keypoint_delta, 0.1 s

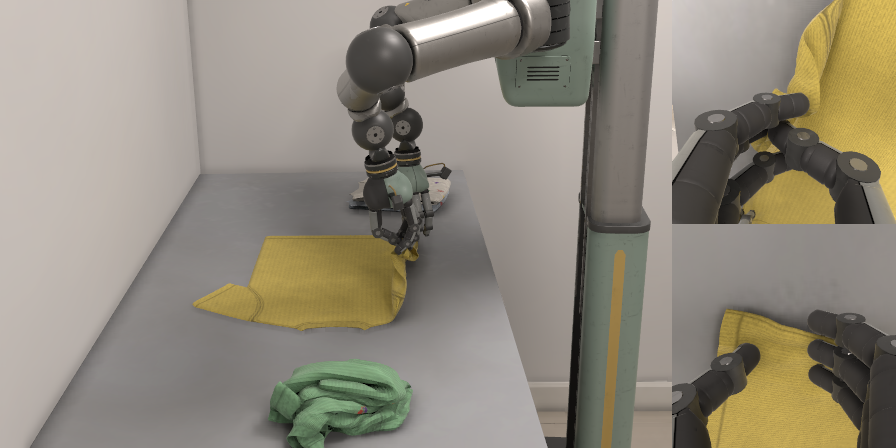R 151 720 1996, 6 100 -8, 27 -9 -96, 34, tips 0 -27 145, 23 25 147, 0 25 147, -23 25 147. L 103 641 1689, 21 98 6, -97 21 -10, 0, tips 0 -2 140, 23 7 141, 0 -16 148, -23 7 140. Base. Camera 763, -1 33 94, 100 3 0

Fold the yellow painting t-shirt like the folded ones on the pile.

R505506497500500514489502495t500495500i500504500m500505500r500504500 Lt500485490i500500500m500523491r500500500 B500500500
